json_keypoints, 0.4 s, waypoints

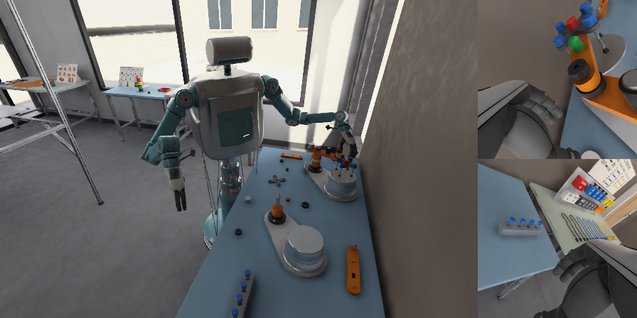R 450 -395 253, 0 0 -100, 98 -20 0, 59, tips 15 10 124, 21 84 125, 4 84 126. L 377 580 144, 0 0 -100, -100 4 0, 53, tips 15 -13 125, 21 -81 125, 4 -81 125. Base. Camera 1154 -484 852, -77 37 -53, 45 89 -3
{"right": {"points": [449.7, -394.7, 373.3, 411.4, -386.7, 253.2, 488.7, -402.8, 253.4], "thumb": [14.8, 9.6, 124.3], "index": [20.9, 83.5, 125.2], "middle": [3.6, 83.8, 125.6]}, "left": {"points": [376.9, 580.7, 264.3, 340.9, 581.6, 144.2, 413.9, 578.9, 144.5], "thumb": [15.4, -12.9, 124.8], "index": [21.5, -81.1, 125.5], "middle": [3.8, -80.8, 125.4]}, "base": [0.0, 0.0, 0.000]}

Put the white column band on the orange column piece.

{"right": {"points": [449.8, -394.6, 373.3, 411.4, -386.7, 253.2, 488.8, -402.9, 253.4], "thumb": [14.8, 9.0, 124.3], "index": [20.9, 83.2, 125.1], "middle": [3.6, 83.9, 125.6]}, "left": {"points": [369.3, 607.0, 181.3, 324.0, 608.1, 61.1, 415.5, 607.1, 61.5], "thumb": [15.4, -3.7, 124.8], "index": [21.4, -90.3, 125.9], "middle": [3.8, -90.6, 125.3]}, "base": [0.2, 0.0, 0.000]}
